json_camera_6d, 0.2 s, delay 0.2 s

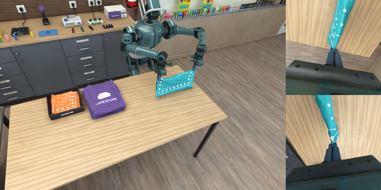R 127 -129 1379, -7 70 72, 43 67 -61, 2. L 444 -222 1497, -6 70 72, -42 -67 62, 2. Base. Camera 1102, 6 -69 -72
{"right": {"position": [0.127, -0.129, 1.379], "rotation": [0.903, -0.265, 0.340, 0.426, 0.668, -0.610], "gripper": 0.002}, "left": {"position": [0.444, -0.222, 1.497], "rotation": [-0.905, 0.268, -0.331, -0.422, -0.665, 0.615], "gripper": 0.002}, "base": [0.000, 0.000, 0.000]}

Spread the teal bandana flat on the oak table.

{"right": {"position": [0.114, -0.118, 1.423], "rotation": [0.903, -0.265, 0.339, 0.425, 0.669, -0.610], "gripper": 0.000}, "left": {"position": [0.431, -0.212, 1.540], "rotation": [-0.904, 0.268, -0.332, -0.423, -0.665, 0.616], "gripper": 0.000}, "base": [0.000, 0.000, 0.000]}
